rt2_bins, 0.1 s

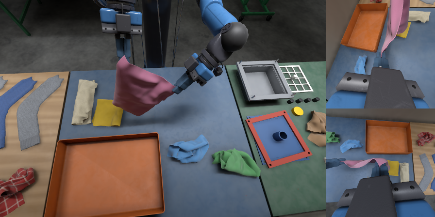R 459 -83 367, 62 -2 -79, 22 -95 20, 5. L 476 82 260, 37 -62 -69, -93 -20 -31, 2. Base. Camera 738 10 704, -39 5 -92, 0 100 6

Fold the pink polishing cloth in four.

0 126 128 127 119 130 138 254 126 131 130 133 127 127 254 128 128 128
